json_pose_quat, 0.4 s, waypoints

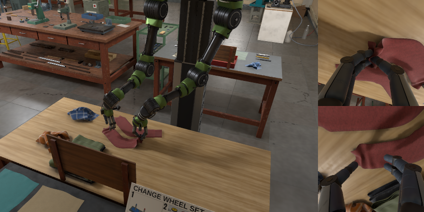R 484 -370 856, 1 2 -100, 54 84 3, 60, tips 0 -39 145, 12 38 147, -12 38 147. L 516 -126 863, -1 3 -100, 35 -94 -3, 0, tips 0 7 146, 12 -4 147, -12 -3 147. Base. Camera 1589 392 1832, -79 -30 -53, -37 93 3
{"right": {"position": [0.484, -0.370, 0.856], "rotation": [0.003, 0.284, 0.959, 0.013], "gripper": 0.060, "thumb": [0.000, -0.039, 0.145], "index": [0.012, 0.038, 0.147], "middle": [-0.012, 0.038, 0.147]}, "left": {"position": [0.516, -0.126, 0.863], "rotation": [0.016, -0.984, -0.178, 0.003], "gripper": 0.000, "thumb": [0.000, 0.007, 0.146], "index": [0.012, -0.004, 0.147], "middle": [-0.012, -0.003, 0.147]}, "base": [0.000, 0.000, 0.000]}

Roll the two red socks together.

{"right": {"position": [0.484, -0.370, 0.852], "rotation": [0.004, 0.275, 0.961, 0.010], "gripper": 0.059, "thumb": [0.000, -0.038, 0.146], "index": [0.012, 0.037, 0.147], "middle": [-0.012, 0.037, 0.147]}, "left": {"thumb": [0.000, -0.023, 0.127], "index": [0.012, 0.019, 0.134], "middle": [-0.012, 0.022, 0.133]}}
